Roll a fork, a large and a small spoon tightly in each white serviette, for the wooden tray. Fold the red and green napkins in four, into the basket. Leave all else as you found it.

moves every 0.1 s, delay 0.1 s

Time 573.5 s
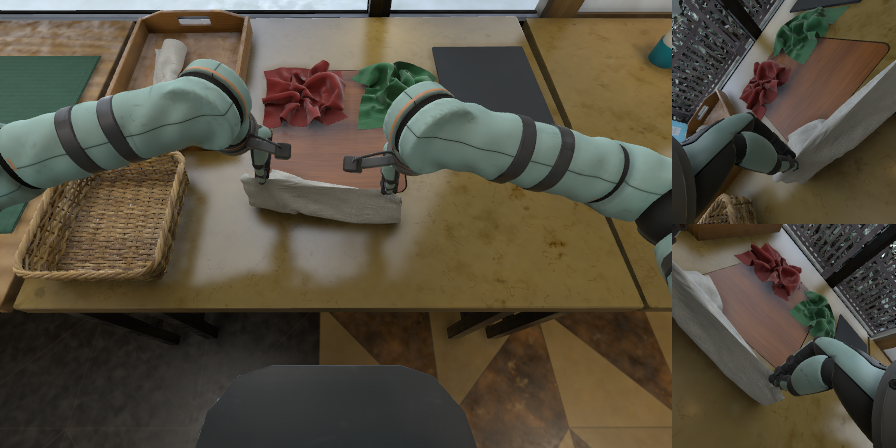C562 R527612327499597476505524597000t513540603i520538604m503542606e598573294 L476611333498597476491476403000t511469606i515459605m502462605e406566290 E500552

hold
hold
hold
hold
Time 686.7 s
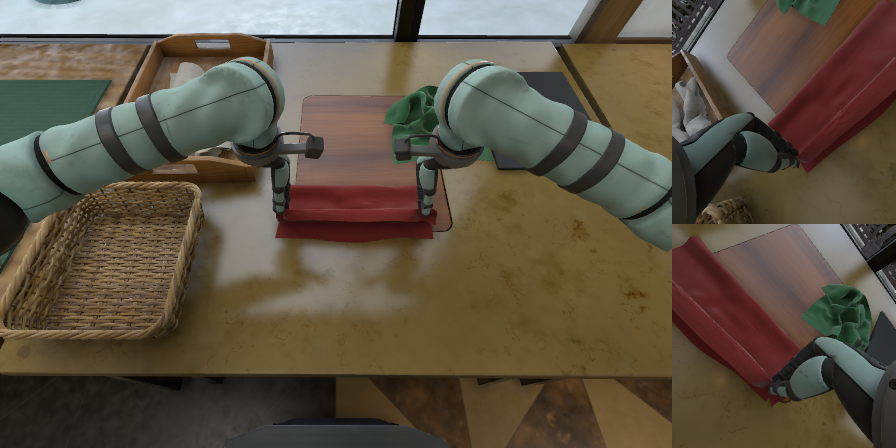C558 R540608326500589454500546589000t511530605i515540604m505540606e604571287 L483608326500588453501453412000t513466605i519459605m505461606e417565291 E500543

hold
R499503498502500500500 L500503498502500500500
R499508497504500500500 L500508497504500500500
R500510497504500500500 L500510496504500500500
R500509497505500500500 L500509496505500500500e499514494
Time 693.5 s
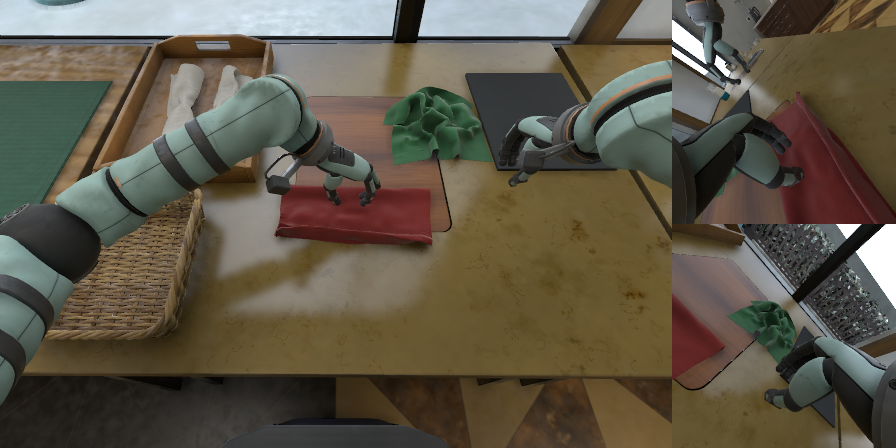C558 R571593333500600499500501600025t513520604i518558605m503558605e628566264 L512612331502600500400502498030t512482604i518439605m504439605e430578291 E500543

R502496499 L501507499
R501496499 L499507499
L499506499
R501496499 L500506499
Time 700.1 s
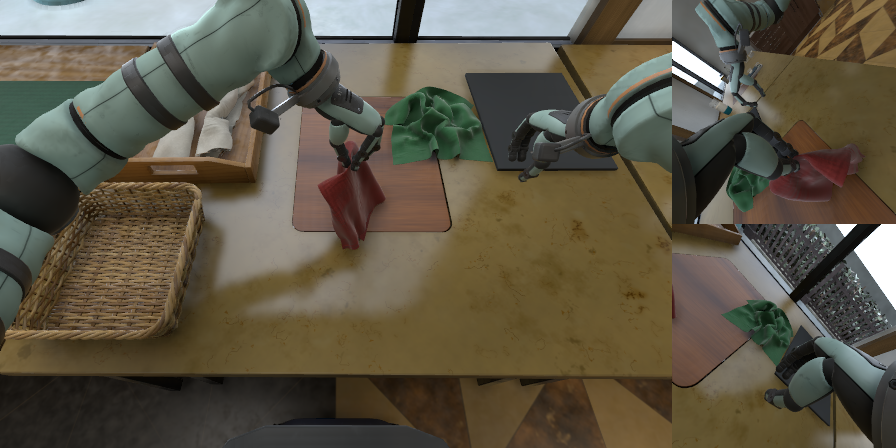C558 R573591333500600500499500600025t513520604i518558605m503558605e629565263 L512585330500600500400500503000t512471605i519461604m503459605e429561297 E500543

hold
hold
hold
L499498498
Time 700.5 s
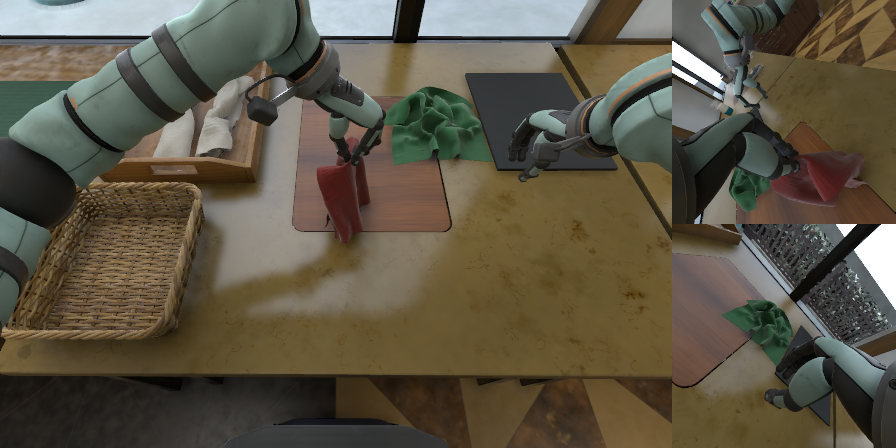C558 R573591333500600500499500600025t513520604i518558605m503558605e629565263 L512584330500600500400500503000t512471605i519461604m503459605e429561297 E500543

hold
hold
hold
hold
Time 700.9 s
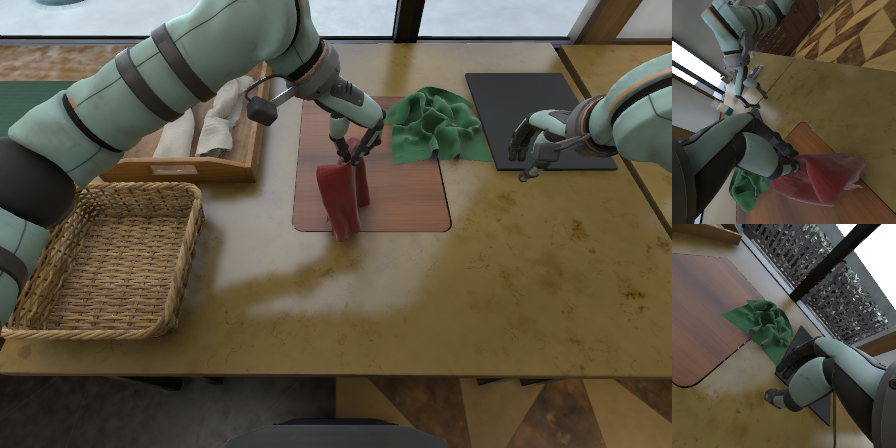C558 R573591333500600500499500600025t513520604i518558605m503558605e629565263 L512584330500600500400500503000t512471605i519461604m503459605e429561297 E500543

L499499499
hold
hold
hold
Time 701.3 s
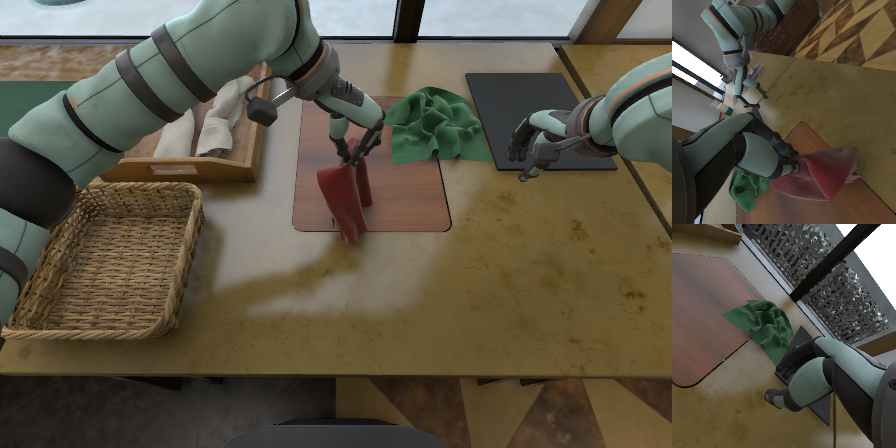C558 R573591333500600500499500600025t513520604i518558605m503558605e629565263 L512584330500600500400500503000t512471605i519461604m503459605e429561297 E500543

hold
hold
hold
hold
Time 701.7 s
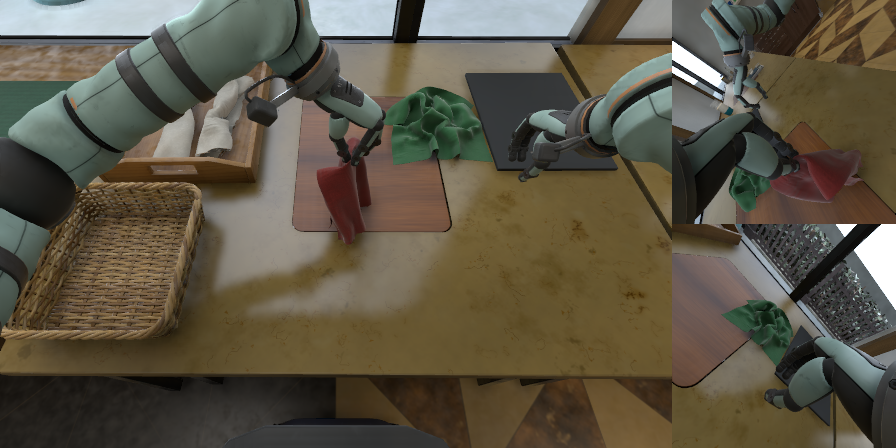C558 R573591333500600500499500600025t513520604i518558605m503558605e629565263 L512584330500600500400500503000t512471605i519461604m503459605e429561297 E500543

hold
hold
hold
hold
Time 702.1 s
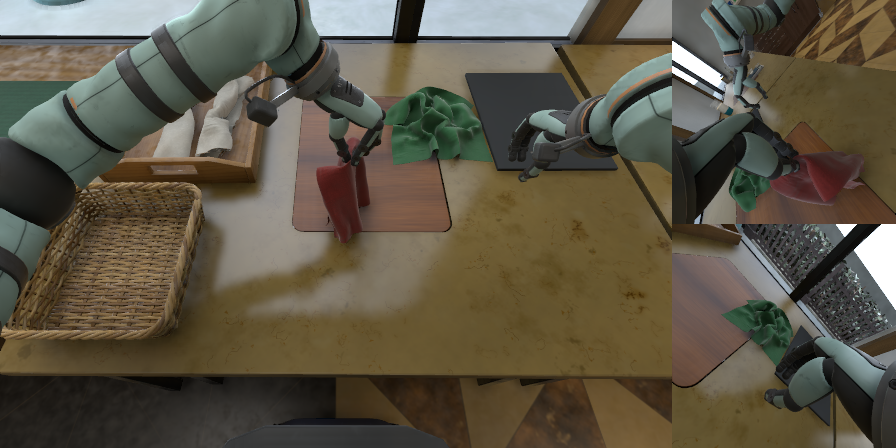C558 R573591333500600500499500600025t513520604i518558605m503558605e629565263 L512584330500600500400500503000t512471605i519461604m503459605e429561297 E500543

hold
hold
hold
hold
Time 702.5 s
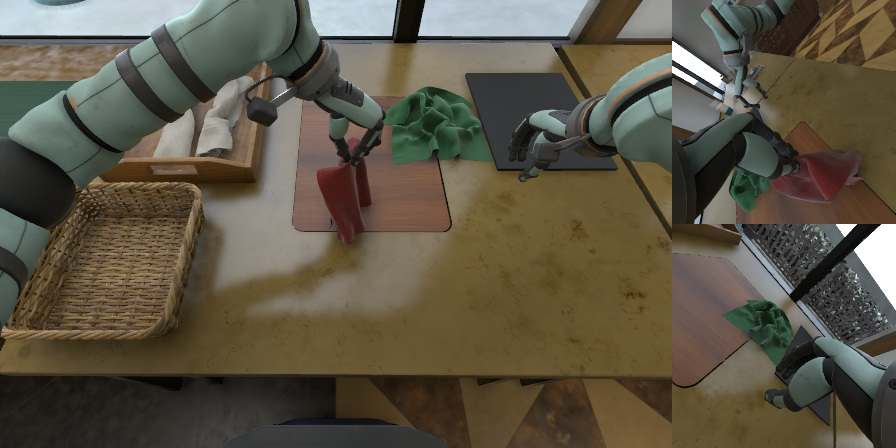C558 R573591333500600500499500600025t513520604i518558605m503558605e629565263 L512584330500600500400500503000t512471605i519461604m503459605e429561297 E500543

hold
hold
hold
hold
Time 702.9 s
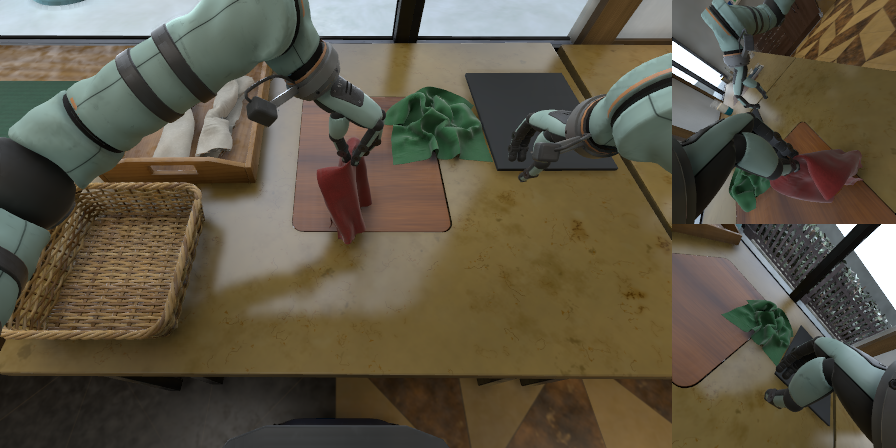C558 R573591333500600500499500600025t513520604i518558605m503558605e629565263 L512584330500600500400500503000t512471605i519461604m503459605e429561297 E500543

hold
hold
hold
hold
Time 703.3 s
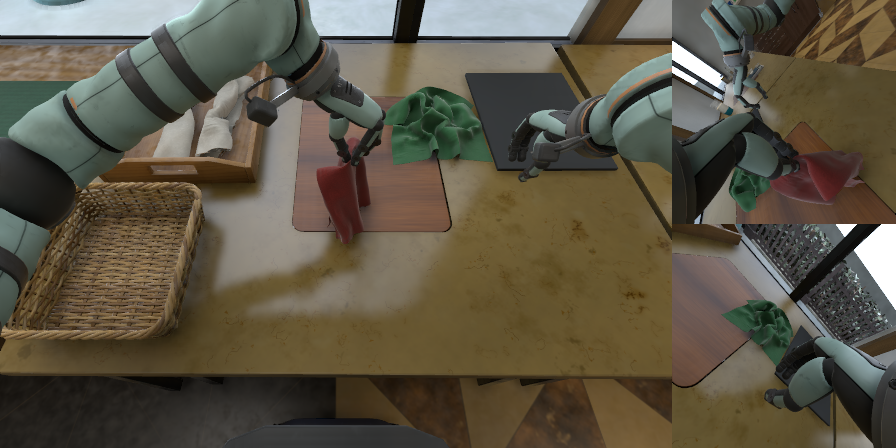C558 R573591333500600500499500600025t513520604i518558605m503558605e629565263 L512584330500600500400500503000t512471605i519461604m503459605e429561297 E500543

hold
hold
hold
hold
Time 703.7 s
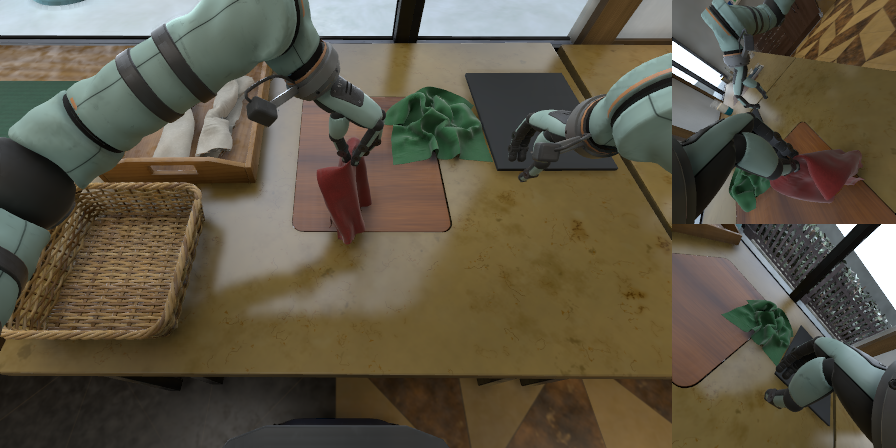C558 R573591333500600500499500600025t513520604i518558605m503558605e629565263 L512584330500600500400500503000t512471605i519461604m503459605e429561297 E500543

hold
hold
hold
hold
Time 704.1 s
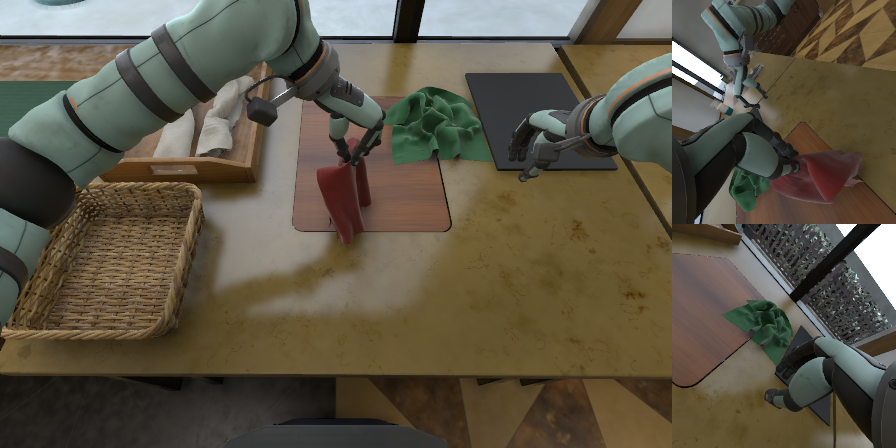C558 R573591333500600500499500600025t513520604i518558605m503558605e629565263 L512584330500600500400500503000t512471605i519461604m503459605e429561297 E500543

L493490495
L487483492
L484480491
L484480490
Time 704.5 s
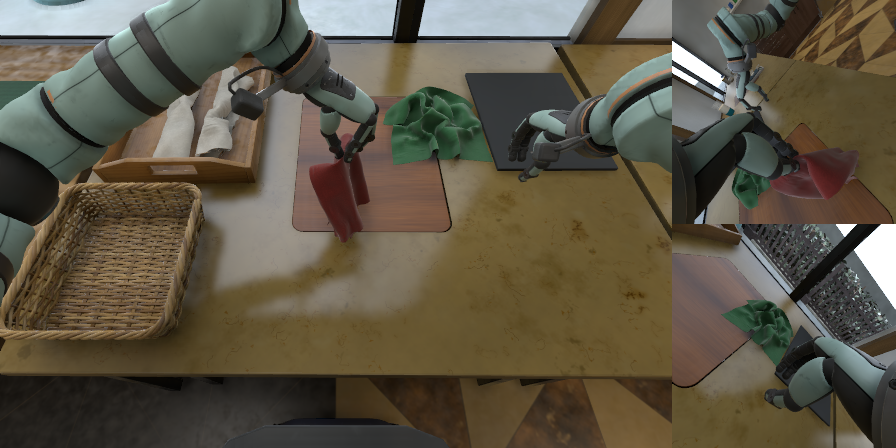C558 R573591333500600500499500600025t513520604i518558605m503558605e629565263 L508579328500600500400500503000t512471605i519461604m503459605e425558296 E500543

L485480490
L486480491
L485480491
L484481490
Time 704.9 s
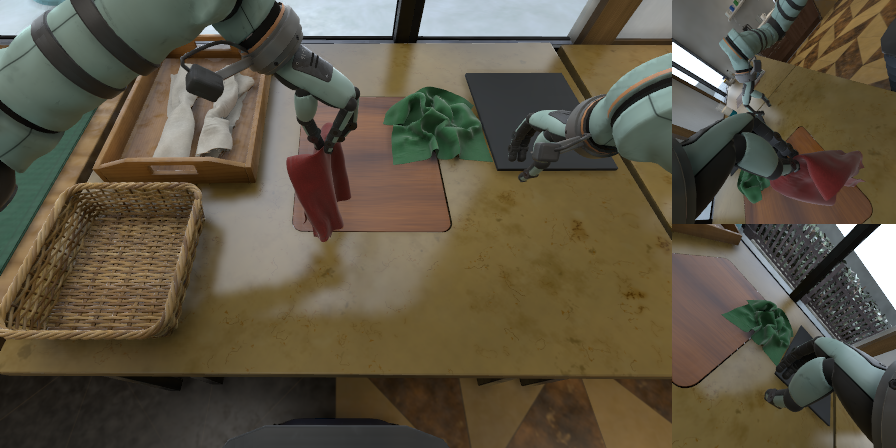C558 R573591333500600500499500600025t513520604i518558605m503558605e629565263 L502571324500600500400500503000t512471605i519461604m503459605e419553295 E500543

L482485488
L479490487
L478492486
L478492486
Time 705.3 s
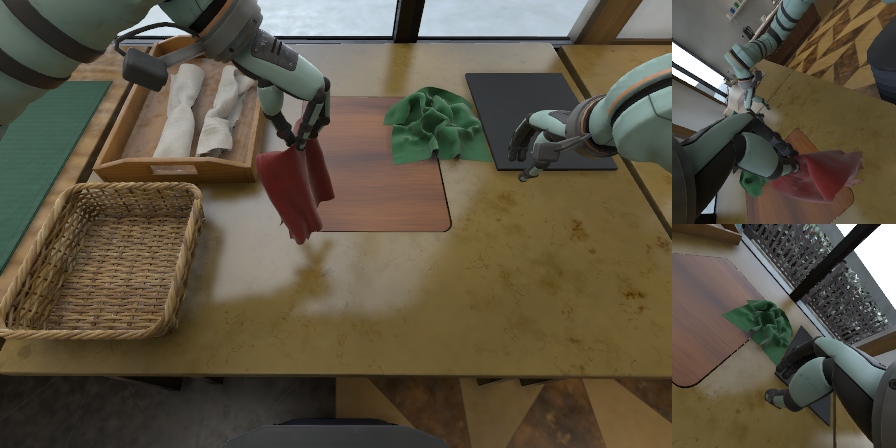C558 R573591333500600500499500600025t513520604i518558605m503558605e629565263 L493566319500600500400500503000t512471605i519461604m503459605e410550291 E500543

L478492486500499500500
L478492485
L478492485
L478492486e484499488
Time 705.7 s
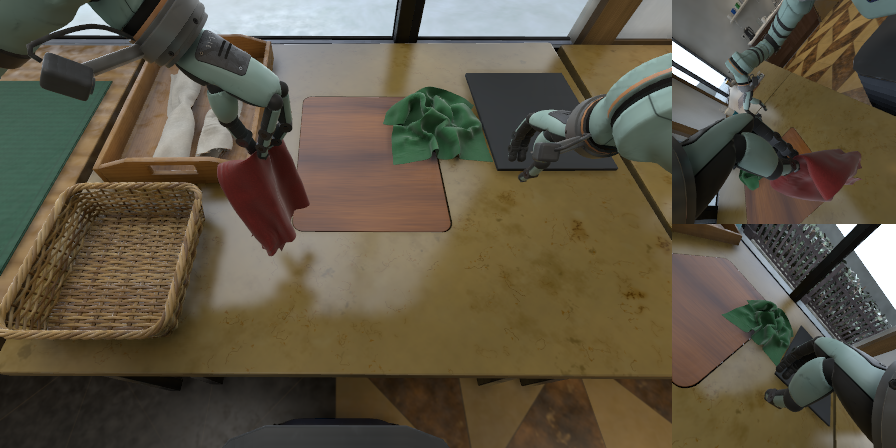C558 R573591333500600500499500600025t513520604i518558605m503558605e629565263 L484563313500600501400500501000t512471605i519461604m503459605e401548285 E500543

L478492486
L480492487
R500498499 L488494491
hold
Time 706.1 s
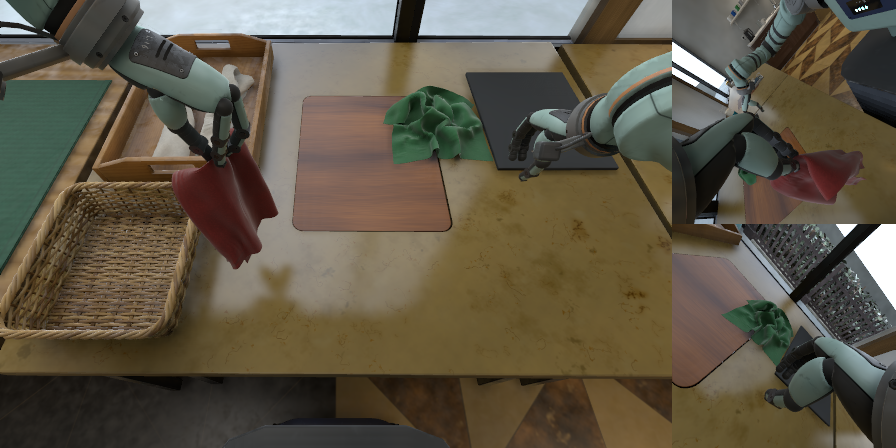C558 R573591333500600500499500600025t513520604i518558605m503558605e629565263 L476560308500600501400500502000t512471605i519461604m503459605e395546279 E500543

hold
L500499500
hold
hold
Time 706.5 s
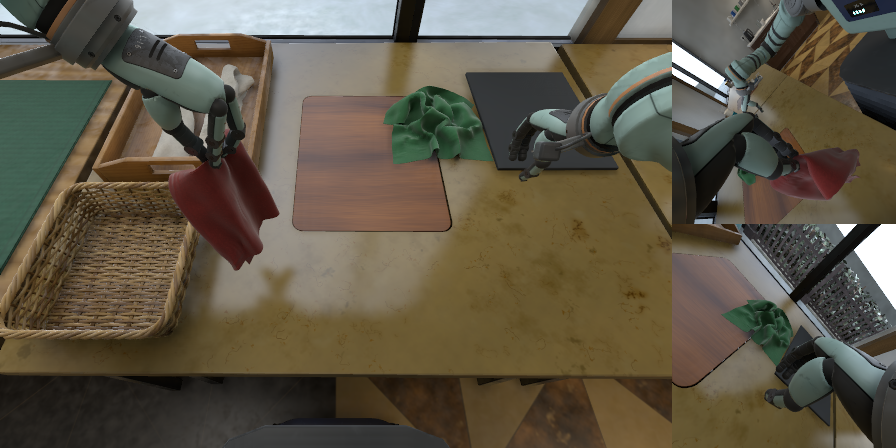C558 R573591333500600499499501600025t513520604i518558605m503558605e629565263 L476560308500600500400500502000t512471605i519461604m503459605e394546279 E500543

hold
B500502500
L500499499 B500512500
B500527499
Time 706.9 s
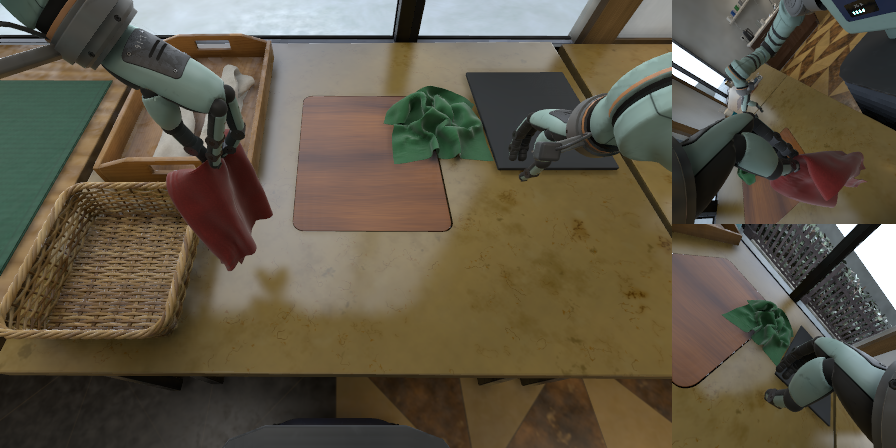C558 R573591333499600500499500600025t513520604i518558605m503558605e627565263 L476560308500600500400500502000t512471605i519461604m503459605e393546279 E500543

B500540499
B500550499
B500556499
B500556498
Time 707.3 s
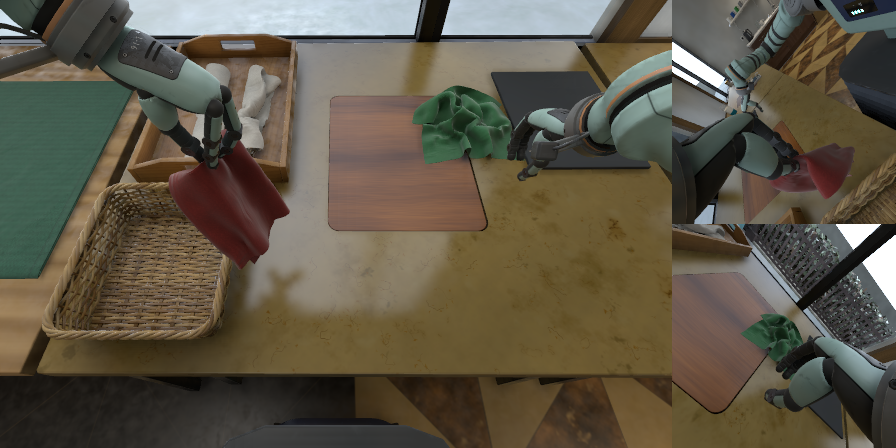C558 R573591333500600500499500600025t513520604i518558605m503558605e629565264 L476560308500600500400500502000t512471605i519461604m503459605e394546279 E500543

B500551499
B500542499
B500529500
B500513500
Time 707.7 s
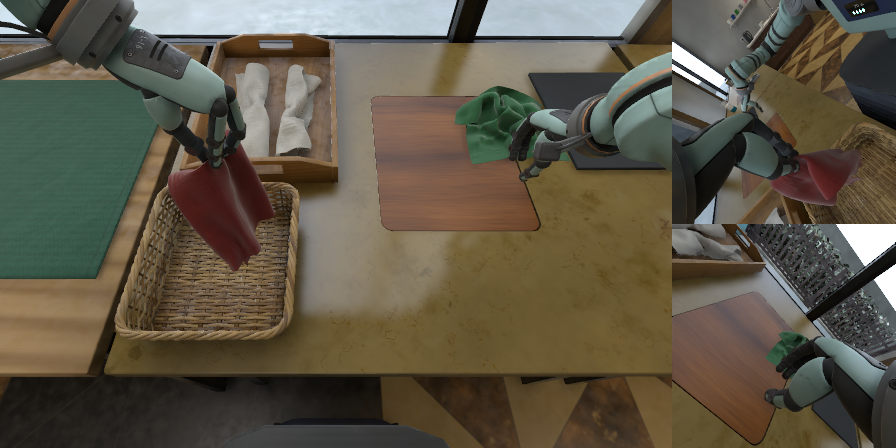C558 R574590333500600500500500600025t513520604i518558605m503558605e631565263 L477561308501600500400501502000t512471605i519461604m503459605e397546279 E500543

hold
hold
hold
hold
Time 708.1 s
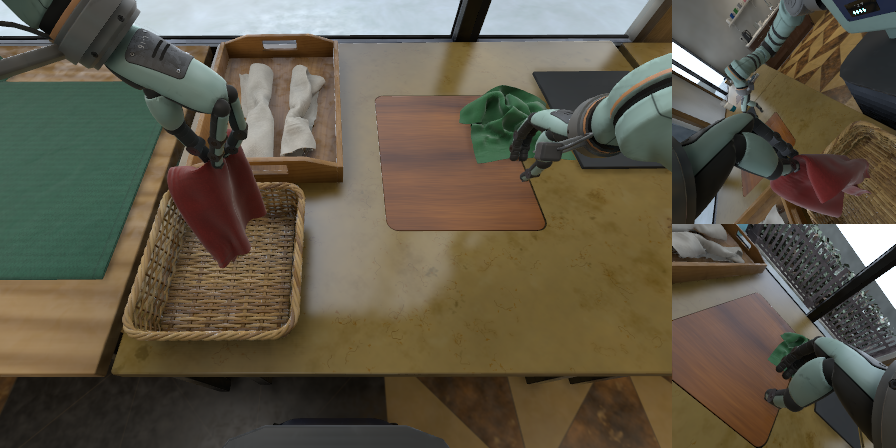C558 R573591333499600499500501600025t513520604i518558605m503558605e628565263 L476560308500600500400500502000t512471605i519461604m503459605e393546279 E500543

hold
hold
hold
hold
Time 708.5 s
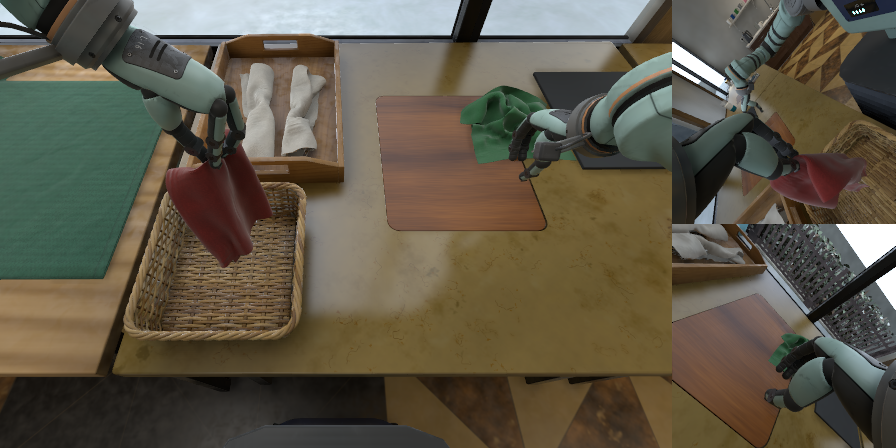C558 R573591333500600500499500600025t513520604i518558605m503558605e629565263 L476560308500600500400500502000t512471605i519461604m503459605e395546279 E500543

hold
E503502
E518514
E541532
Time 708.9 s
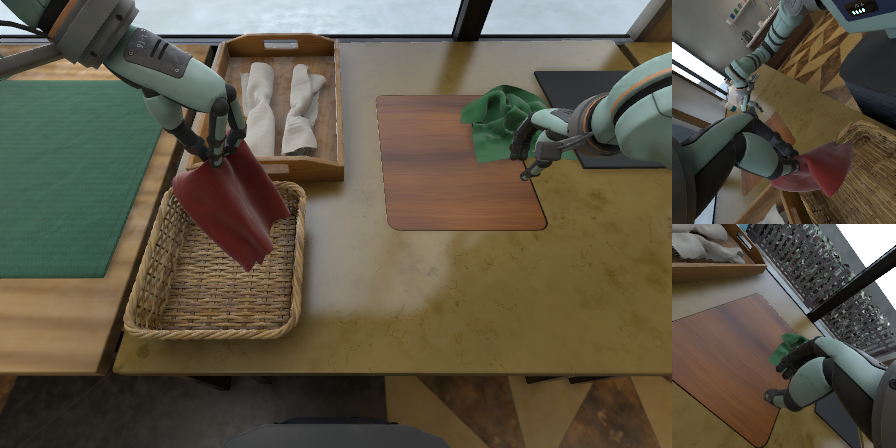C559 R575591332500600500501500600025t513520604i518558605m503558605e630565261 L478560308500600500400500504000t512471605i519461604m503459605e396546281 E501544

E556545
E552542
hold
hold
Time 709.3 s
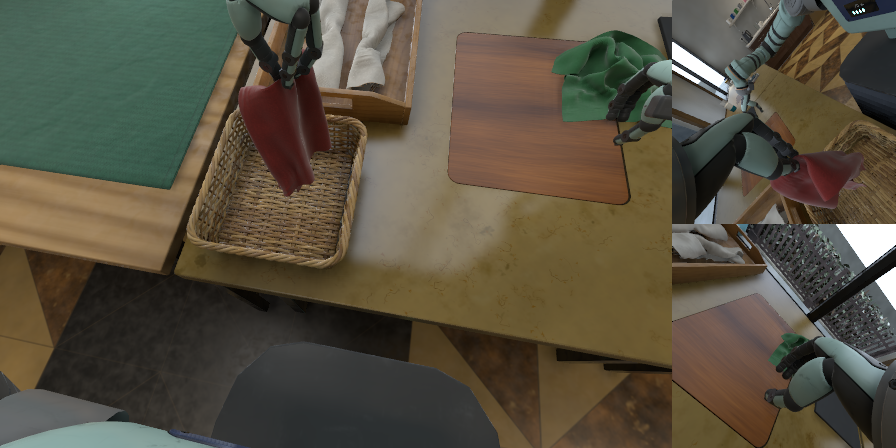C568 R595589319500600500522500598025t513520604i518558605m503558605e634563238 L494558316500600500403500524000t512471605i519461604m503459605e409544306 E513554

hold
hold
hold
hold
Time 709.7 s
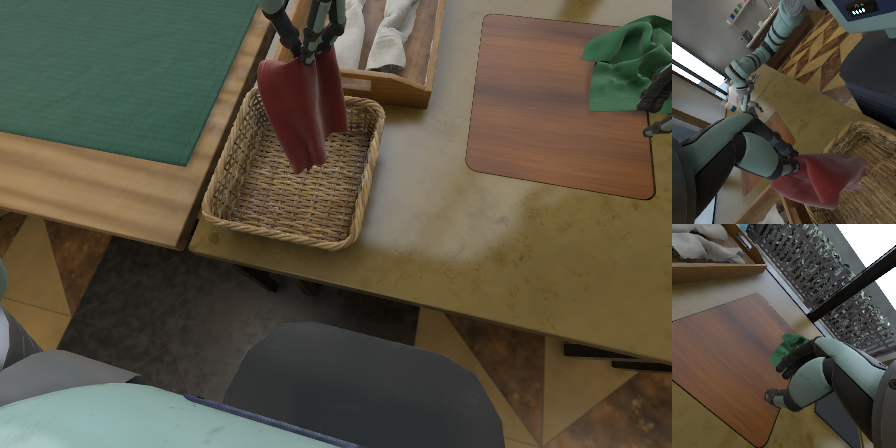C569 R596588318500600500523500597025t513520604i518558605m503558605e634563236 L496558316500600500403500525000t512471605i519461604m503459605e410544308 E514554

hold
hold
L490500499
L481501499500499500500
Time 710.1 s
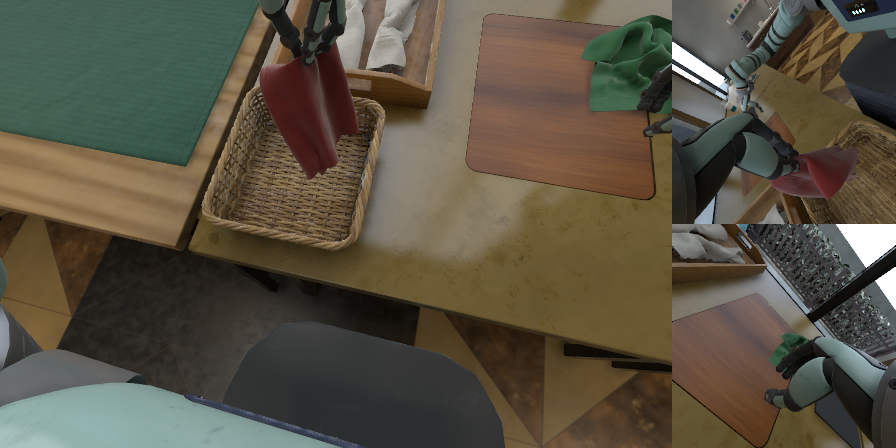C569 R596589318500600500523501597025t513520604i518558605m503558605e634563236 L494558316500600500403500526000t512471605i519461604m503459605e408544307 E514554

L478501499500498500500
L478501499
L478501499500499500500
L479502499
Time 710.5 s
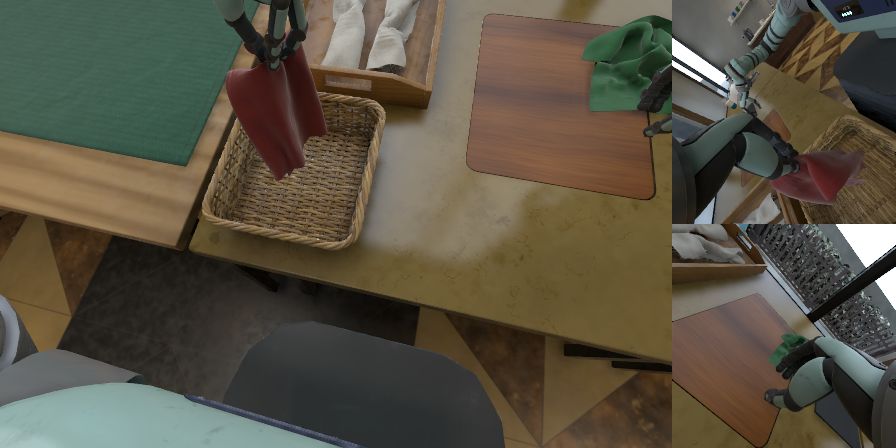C569 R596588318500600500523500597025t513520604i518558605m503558605e634563236 L485559316501600500403501523000t512471605i519461604m503459605e400544300 E514554

L483506500500499501500
L486509501
L488511501
L489512501
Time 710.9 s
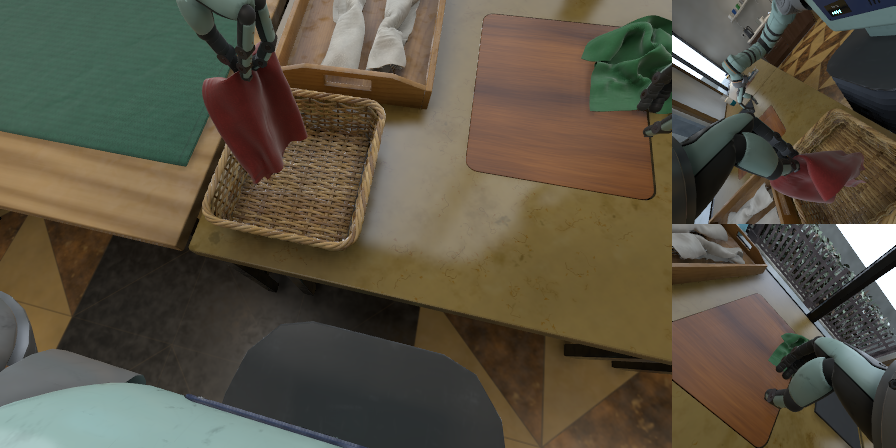C569 R596588318500600500523500597025t513520604i518558605m503558605e634563236 L478564317500600500403500522000t512471605i519461604m503459605e394544295 E514554

L489512501
L489512501
L492512500
L495512500
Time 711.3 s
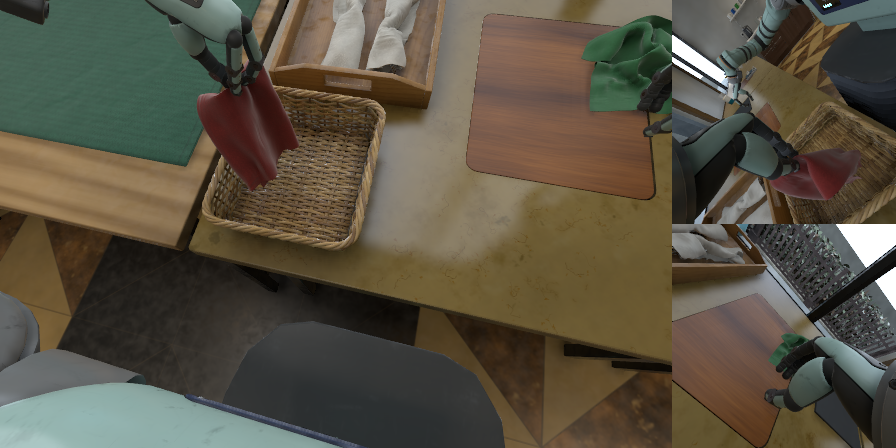C569 R596588318500600500523500597025t513520604i518558605m503558605e634563236 L474570317500600500403500522000t512471605i519461604m503459605e391547292 E514554

L496512500
L496513500
L496513500
L496511499
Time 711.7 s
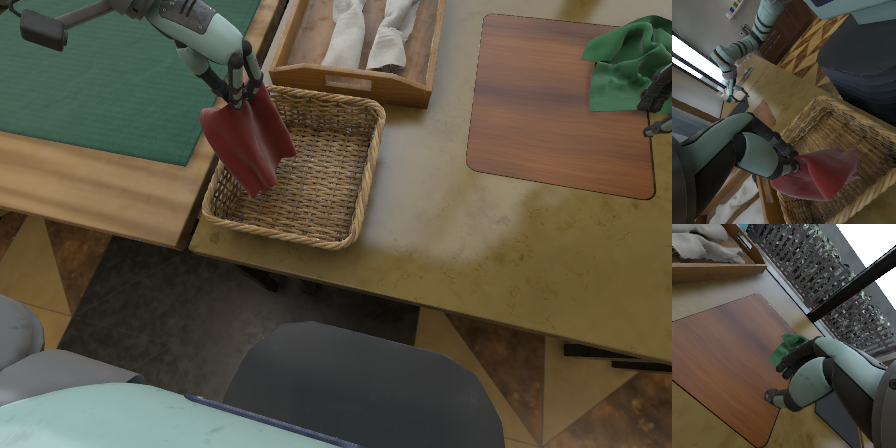C569 R596588318500600500523500597025t513520604i518558605m503558605e634563236 L472576318500600500403500522000t512471605i519461604m503459605e390550290 E514554

L498506499
L499501499
L500499499
hold
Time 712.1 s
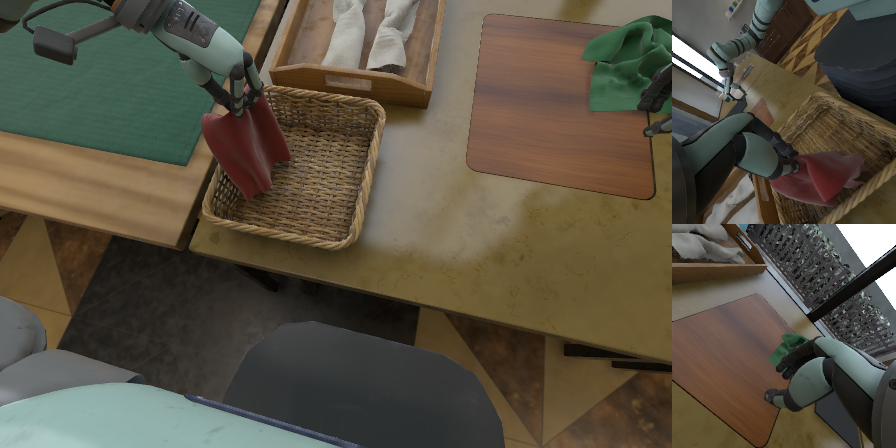C569 R596588318500600500523500597025t513520604i518558605m503558605e634563236 L472578318500600500403500522000t512471605i519461604m503459605e389550289 E514554

hold
hold
hold
hold
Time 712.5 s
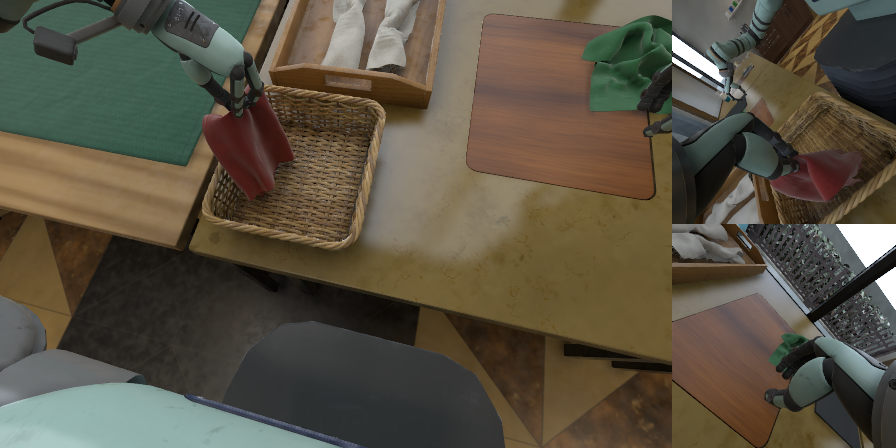C569 R596588318500600500523500597025t513520604i518558605m503558605e634563236 L472578318500600500403500522000t512471605i519461604m503459605e389550289 E514554

hold
hold
hold
hold
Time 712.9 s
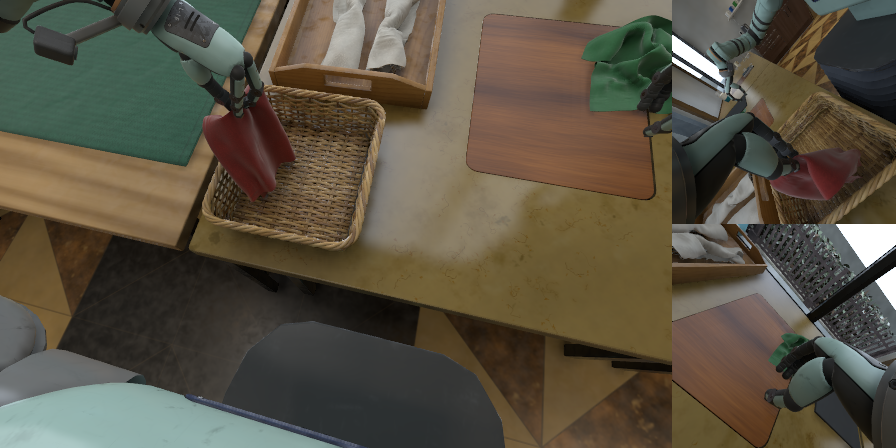C569 R596588318500600500523500597025t513520604i518558605m503558605e634563236 L472578318500600500403500522000t512471605i519461604m503459605e389550289 E514554

hold
hold
hold
hold
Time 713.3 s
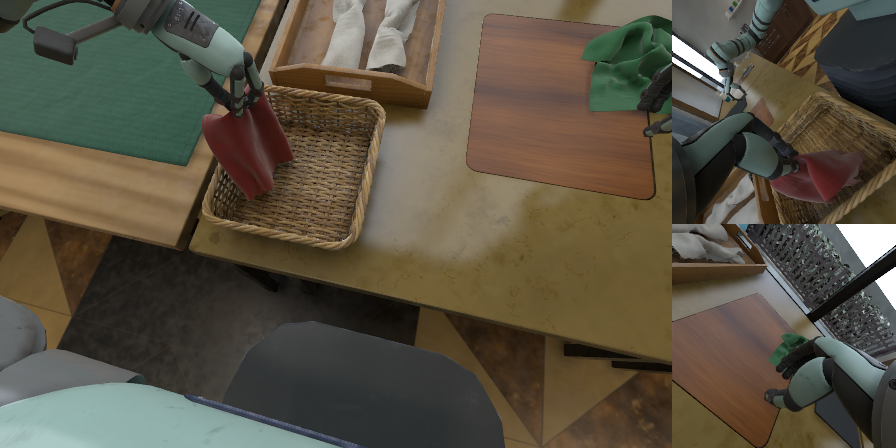C569 R596588318500600500523500597025t513520604i518558605m503558605e634563236 L472578318500600500403500522000t512471605i519461604m503459605e389550289 E514554

hold
hold
hold
hold
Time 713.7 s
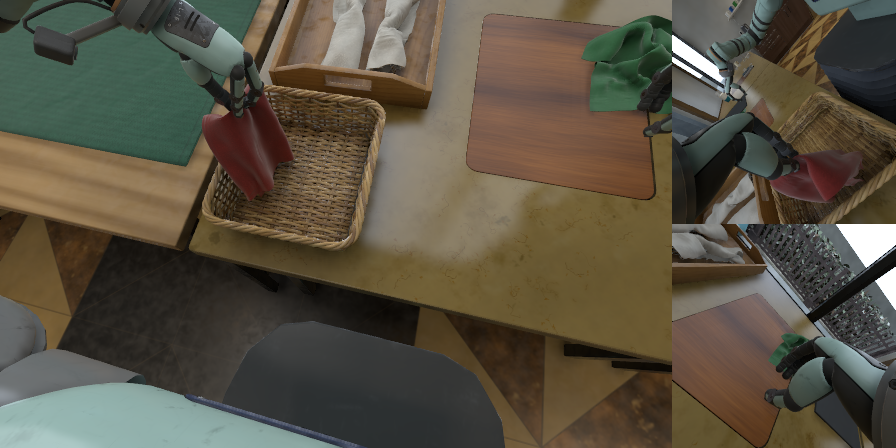C569 R596588318500600500523500597025t513520604i518558605m503558605e634563236 L472578318500600500403500522000t512471605i519461604m503459605e389550289 E514554

L503502498500500501500
L506506497501500502500
L507507497501500503500
L508507497501500504500
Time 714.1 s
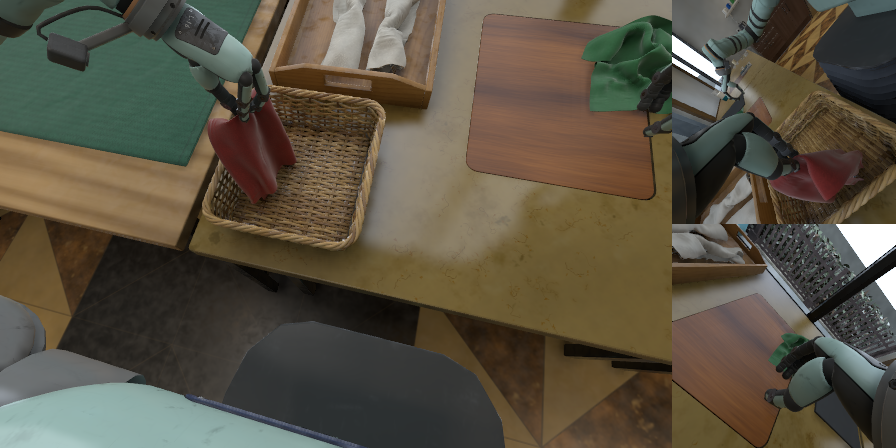C569 R596588318500600500523500597025t513520604i518558605m503558605e634563236 L474580317497600501403497522000t512471605i519461604m503459605e391552291 E514554

L510508497501500504500
L511509496502500505500
L512509496502500505500
L512509496501500505500
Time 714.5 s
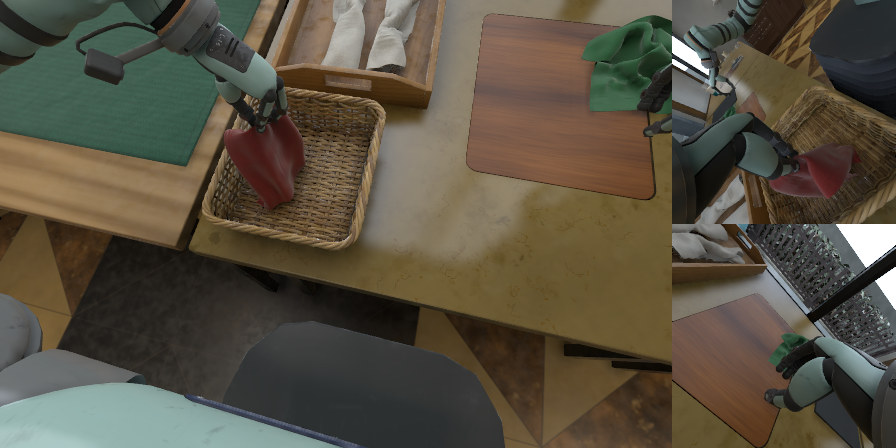C569 R596588318500600500523500597025t513520604i518558605m503558605e634563236 L478585316489599503403489522000t512471605i519461604m503459605e395554296 E514554

L512509496501500505500
L512510496502500505500
L511510496502500505500
L510510496502499505500
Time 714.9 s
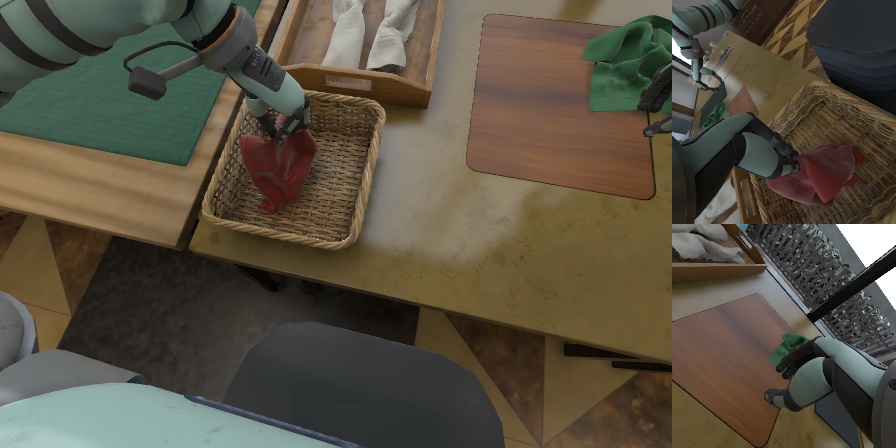C569 R596588318500600500523500597025t513520604i518558605m503558605e634563236 L483590315481598504404481522000t512472605i519461604m503459605e401556301 E514554

L510510497501498505500
L510510497501499506500
L510511496502499506500
L510511496502498505500
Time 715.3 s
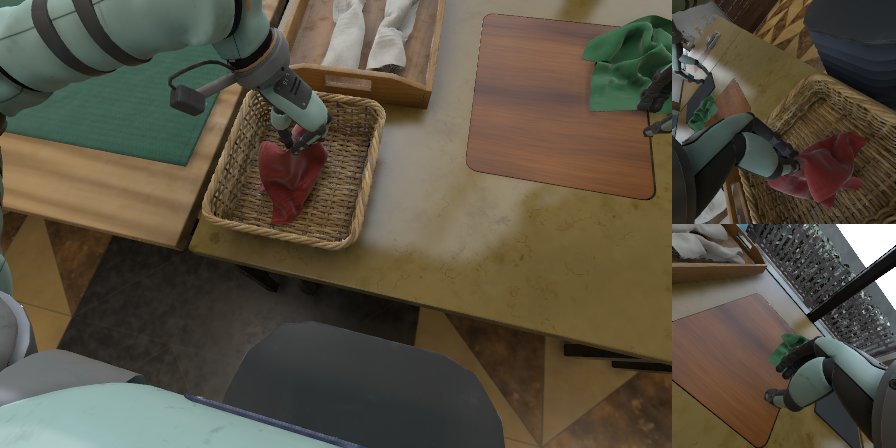C569 R596588318500600500523500597025t513520604i518558605m503558605e634563236 L488595314472596506406472519000t512472605i519461604m503459605e408558305 E514554

L508510497501498505500
L507509497501499505500
L507509498501499504500
L506509498501498504500
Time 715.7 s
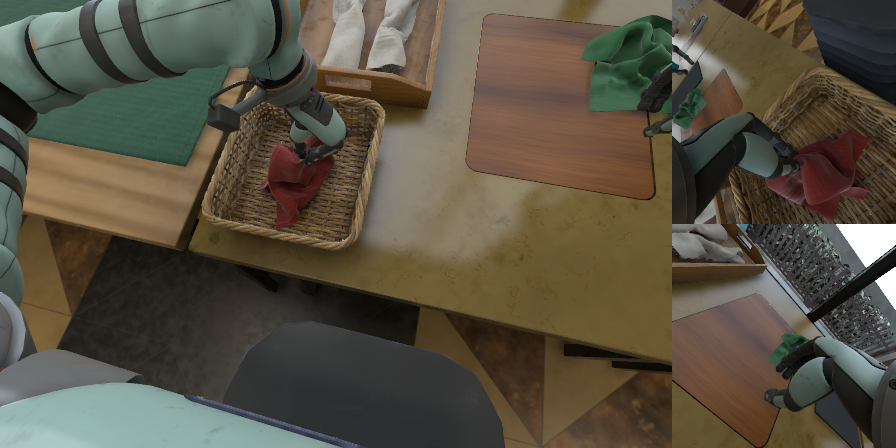C569 R596588318500600500523500597025t513520604i518558605m503558605e634563236 L491600313465593506408465517000t512472605i519462604m503459605e414559308 E514554

L506509497501498504500e513508504
L506508497501499504500
L504505498
hold
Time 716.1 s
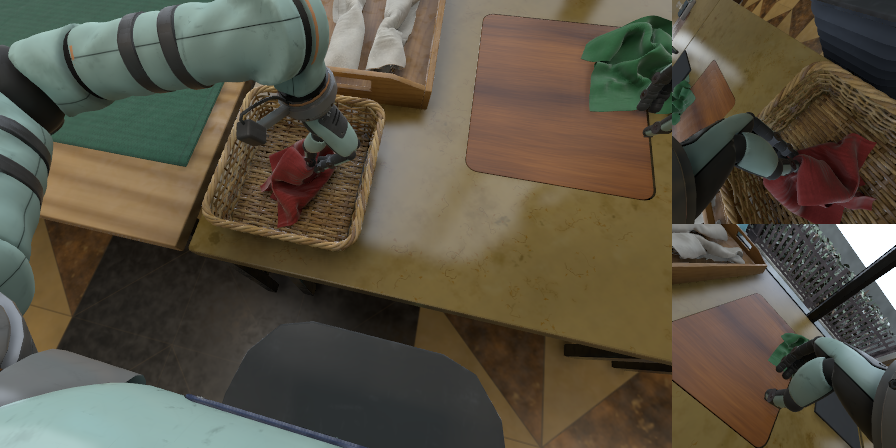C569 R596589318500600500523500597025t513520604i518558605m503558605e634563236 L493604313460591507410459515000t512472605i519462604m503459605e418561310 E514554

hold
hold
hold
L497490500500500497500
L494481501499501495500
